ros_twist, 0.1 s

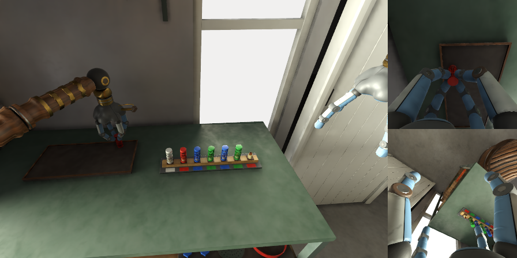R 627 -440 309, 0 0 -100, 0 100 0, 195, tips 0 -110 179, 109 0 179, 0 109 179, -109 0 179. L 772 443 81, 0 0 -100, -58 -82 0, 20, tips 0 21 178, 19 0 178, 0 -19 178, -21 1 178. Base. Camera 123 9 647, 79 8 -61, 10 -99 0

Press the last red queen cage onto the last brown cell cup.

right_twist: {linear: {x: 0.000, y: 0.000, z: 0.000}, angular: {x: 0.00, y: 0.00, z: 0.00}}
right_gripper: {position: 0.195}
right_thumb: {thumb_x: 0.000, thumb_y: 0.000, thumb_z: 0.000}
right_index: {index_x: 0.000, index_y: 0.000, index_z: 0.000}
right_middle: {middle_x: 0.000, middle_y: 0.000, middle_z: 0.000}
right_ring: {ring_x: 0.000, ring_y: 0.000, ring_z: 0.000}
left_twist: {linear: {x: 0.000, y: 0.000, z: 0.000}, angular: {x: 0.00, y: 0.00, z: 0.00}}
left_gripper: {position: 0.005}
left_thumb: {thumb_x: 0.000, thumb_y: 0.000, thumb_z: 0.000}
left_index: {index_x: 0.000, index_y: 0.000, index_z: 0.000}
left_middle: {middle_x: 0.000, middle_y: 0.000, middle_z: 0.000}
left_ring: {ring_x: 0.000, ring_y: 0.000, ring_z: 0.000}
cmd_vel: {linear: {x: 0.000, y: 0.000}, angular: {z: 0.00}}
